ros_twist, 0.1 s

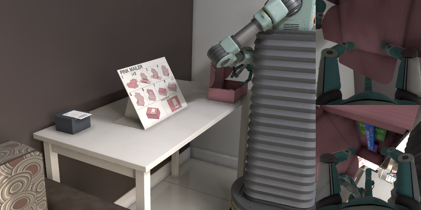R 315 -151 871, 46 54 -70, -82 56 -12, 71, tips 0 -44 147, 36 21 147, -38 22 147. L 405 -74 981, 75 -60 -28, 41 75 -51, 76, tips 0 42 146, 38 -22 146, -44 -26 146. Base. Camera -150 1988 1373, 40 -87 -30, -91 -42 0

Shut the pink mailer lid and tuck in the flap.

right_twist: {linear: {x: 0.000, y: 0.000, z: 0.000}, angular: {x: 0.00, y: 0.00, z: 0.00}}
right_gripper: {position: 0.080}
right_thumb: {thumb_x: 0.000, thumb_y: 0.000, thumb_z: 0.000}
right_index: {index_x: 0.000, index_y: 0.000, index_z: 0.000}
right_middle: {middle_x: 0.000, middle_y: 0.000, middle_z: 0.000}
left_twist: {linear: {x: -0.026, y: 0.019, z: -0.059}, angular: {x: 0.05, y: -0.72, z: -0.57}}
left_gripper: {position: 0.062}
left_thumb: {thumb_x: 0.000, thumb_y: -0.034, thumb_z: -0.010}
left_index: {index_x: -0.045, index_y: 0.030, index_z: -0.010}
left_middle: {middle_x: 0.040, middle_y: 0.023, middle_z: -0.006}
cmd_vel: {linear: {x: 0.000, y: 0.000}, angular: {z: 0.00}}
